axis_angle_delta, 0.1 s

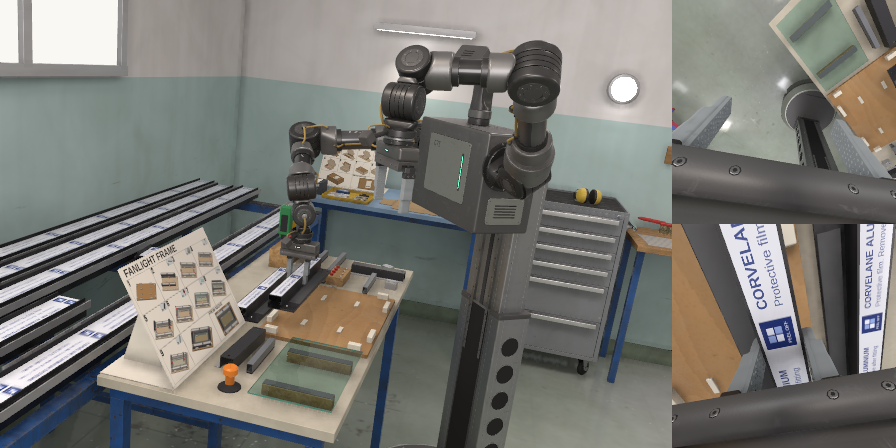R 474 -201 925, 0 0 -100, 81 -59 0, 40. L 487 368 1310, 0 0 -100, 0 -100 0, 110. Base. Camera 1107 1550 1593, -38 -89 -25, -93 36 11

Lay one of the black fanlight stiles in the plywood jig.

right position: -0.1 0.2 -3.1; rotation: 0.92 -0.38 -0.04 0.7; gripper: 0.0
left position: 0.0 0.0 0.0
base: 0.0 0.0 0.0
